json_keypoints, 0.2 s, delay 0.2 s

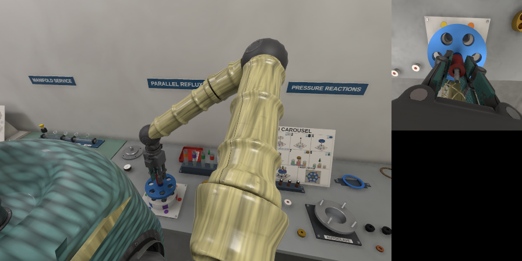R 533 142 159, 0 0 -100, -14 -99 0, 26. Base. Camera 24 -238 789, 79 29 -54, 32 -95 -4
{"arm": {"points": [534.0, 141.8, 278.8, 536.6, 164.4, 158.8, 530.3, 118.7, 158.9]}, "base": [0.0, 0.0, 0.000]}

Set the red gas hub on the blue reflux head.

{"arm": {"points": [534.1, 141.5, 278.6, 538.1, 174.3, 158.6, 529.1, 108.5, 158.7]}}
